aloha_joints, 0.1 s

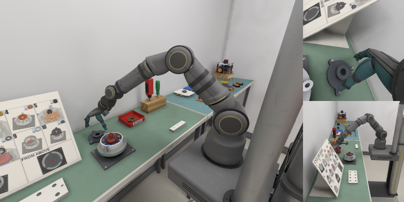R joints -24 37 4 88 14 17 -22, 555 284 62, 4 2 -100, 81 59 5, 81, tips 13 -10 103, 17 89 104, 3 89 105. Torso joints 482. Base. Camera -71 489 453, 67 -63 -39, -68 -73 -1
[-0.415, 0.640, 0.069, 1.531, 0.239, 0.297, -0.380, 1.00, 0.013, -0.010, 0.103, 0.017, 0.089, 0.104, 0.003, 0.089, 0.105, 0.482, 0.000, 0.000, 0.000]

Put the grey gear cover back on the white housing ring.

[-0.414, 0.639, 0.070, 1.534, 0.239, 0.293, -0.380, 1.00, 0.013, -0.010, 0.103, 0.017, 0.089, 0.104, 0.003, 0.090, 0.105, 0.482, 0.000, 0.000, 0.000]
